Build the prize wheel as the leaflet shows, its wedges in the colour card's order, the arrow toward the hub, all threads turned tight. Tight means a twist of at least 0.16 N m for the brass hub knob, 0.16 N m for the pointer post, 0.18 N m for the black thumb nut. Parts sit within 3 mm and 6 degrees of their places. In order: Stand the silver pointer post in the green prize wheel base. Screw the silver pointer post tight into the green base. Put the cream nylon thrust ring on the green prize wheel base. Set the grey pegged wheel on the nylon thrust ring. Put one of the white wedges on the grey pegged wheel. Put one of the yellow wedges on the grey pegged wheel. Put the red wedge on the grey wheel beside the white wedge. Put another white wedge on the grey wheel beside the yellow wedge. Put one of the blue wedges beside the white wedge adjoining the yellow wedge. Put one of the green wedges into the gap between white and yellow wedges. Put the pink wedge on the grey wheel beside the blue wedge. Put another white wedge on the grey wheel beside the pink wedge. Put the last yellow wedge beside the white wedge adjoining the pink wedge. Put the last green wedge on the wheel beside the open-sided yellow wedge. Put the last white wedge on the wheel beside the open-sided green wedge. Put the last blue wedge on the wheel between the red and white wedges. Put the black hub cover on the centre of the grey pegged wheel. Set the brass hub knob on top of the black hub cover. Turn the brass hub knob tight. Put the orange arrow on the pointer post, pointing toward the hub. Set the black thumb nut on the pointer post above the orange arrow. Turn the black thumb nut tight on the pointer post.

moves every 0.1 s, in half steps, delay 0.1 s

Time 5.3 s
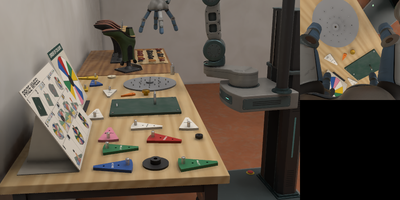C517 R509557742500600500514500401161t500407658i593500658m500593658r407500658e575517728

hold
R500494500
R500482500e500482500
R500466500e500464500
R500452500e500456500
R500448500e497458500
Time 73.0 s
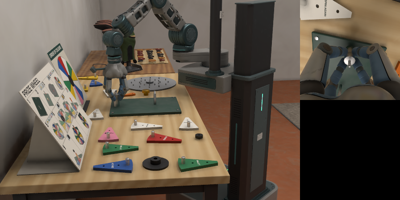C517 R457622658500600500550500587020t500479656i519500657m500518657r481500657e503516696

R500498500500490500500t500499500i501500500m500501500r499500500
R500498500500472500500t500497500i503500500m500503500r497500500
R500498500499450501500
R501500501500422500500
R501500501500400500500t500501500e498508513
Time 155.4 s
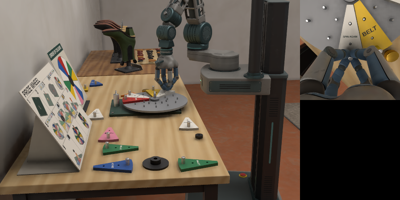C517 R516620689500600500471500596006t500489657i513500657m500514657r487500657e547498720

hold
Ri481501488m499479488r520501488
R500500500t500506497i491500495m500490495r510500495
Rt500499500i501500500m500501500r499500500
Rt500498500i502500500m500502500r498500500
Rt500496500i504500500m500504500r496500500
Rt500491500i508500500m500507500r493500500
Rm500507500r493500500
Rt500495500i504500500m500503500r496500500
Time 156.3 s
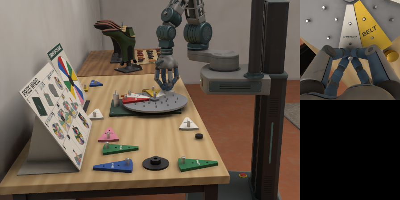C517 R516620689500600500471500596016t500484658i517500657m500518658r483500658e547498720

hold
R500490500
R500472500m500499500
R494454500
R484444498
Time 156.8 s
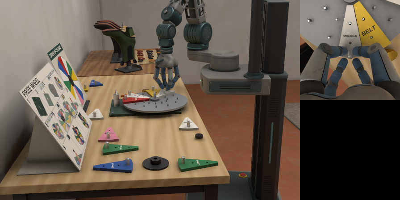C517 R516618689500600500471500596024t500479658i522500657m500521658r479500658e549498722

R462450495
R438466490
R421482500e465512483
R412492520e459516489
R411496548
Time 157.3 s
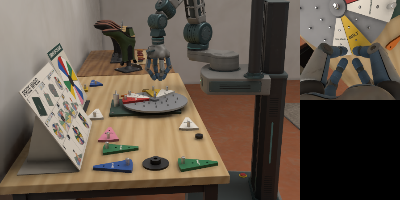C517 R504607688500600500471500596024t500479658i522500657m500521658r479500658e548498724

R410496565
R414496575
R421496583
R430496580
R438496572
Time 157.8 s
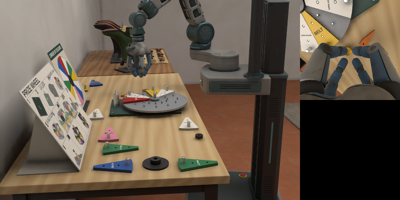C517 R481606705500600500471500596024t500479658i522500657m500521658r479500658e538501727

R452496557
R465498541
R479498525
hold
hold
